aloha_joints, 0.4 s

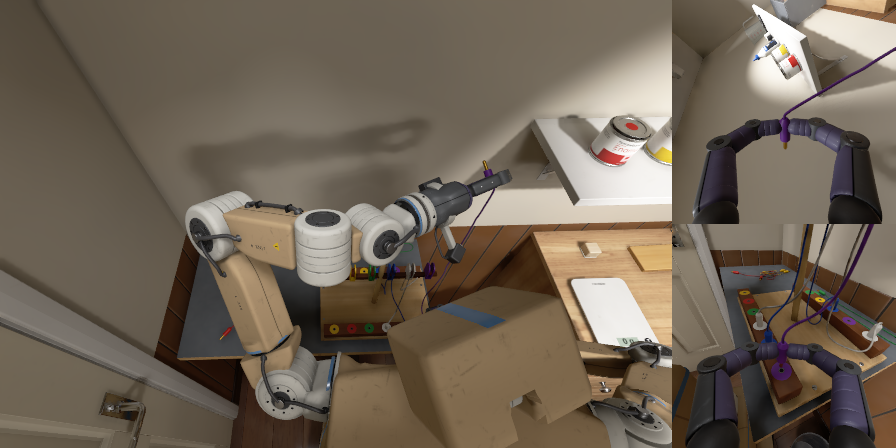R joints 54 48 -103 129 6 -14 136, 281 -5 81, 25 92 -32, 97 -25 2, 5, tips 0 -12 128, 0 9 129. L joints 138 29 -57 118 -65 -9 125, 321 -10 616, 62 -78 -9, 34 37 -86, 4, tips 0 12 129, 0 -9 129. Torso joints 505. Base. Camera -75 182 1012, 57 9 -82, 15 -99 0
[2.401, 0.507, -0.991, 2.066, -1.139, -0.157, 2.179, 0.03, 0.000, 0.012, 0.129, 0.000, -0.009, 0.129, 0.943, 0.835, -1.795, 2.245, 0.101, -0.241, 2.372, 0.04, 0.000, -0.012, 0.128, 0.000, 0.009, 0.129, 0.505, 0.000, 0.000, 0.000]

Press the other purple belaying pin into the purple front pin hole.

[2.401, 0.507, -0.991, 2.066, -1.140, -0.157, 2.179, 0.00, 0.000, -0.005, 0.118, 0.000, 0.018, 0.108, 0.922, 0.826, -1.798, 2.212, 0.113, -0.218, 2.353, 0.00, 0.000, 0.004, 0.117, 0.000, -0.016, 0.109, 0.505, 0.000, 0.000, 0.000]
